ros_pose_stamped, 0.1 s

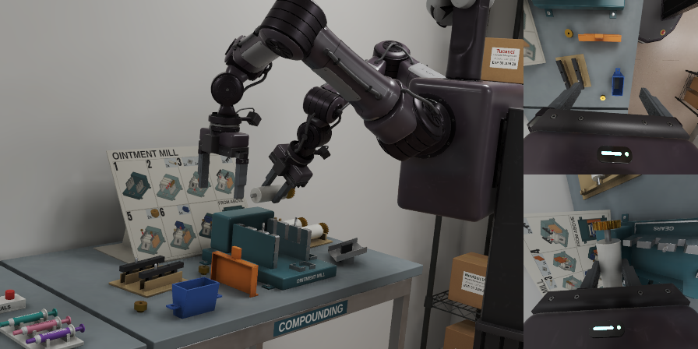R 537 -67 187, 58 -12 -80, -79 15 -60, 39. L 459 272 252, 0 0 -100, -96 27 0, 110. Base. Camera -428 1528 549, 52 -84 -17, -84 -54 8
right_pose: {position: {x: 0.5369, y: -0.0671, z: 0.1872}, orientation: {x: -0.605, y: 0.732, z: -0.244, w: 0.197}}
right_gripper: {position: 0.0390}
left_pose: {position: {x: 0.4586, y: 0.2717, z: 0.2516}, orientation: {x: 0.606, y: -0.795, z: 0.001, w: 0.002}}
left_gripper: {position: 0.1100}
base: {forward: 0.0000, left: 0.0000, turn_left: 0.000}

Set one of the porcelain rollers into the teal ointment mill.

right_pose: {position: {x: 0.5303, y: -0.0339, z: 0.1601}, orientation: {x: -0.596, y: 0.723, z: -0.269, w: 0.222}}
right_gripper: {position: 0.0350}
left_pose: {position: {x: 0.4581, y: 0.2724, z: 0.2516}, orientation: {x: 0.606, y: -0.795, z: 0.001, w: 0.001}}
base: {forward: 0.0001, left: 0.0000, turn_left: 0.000}
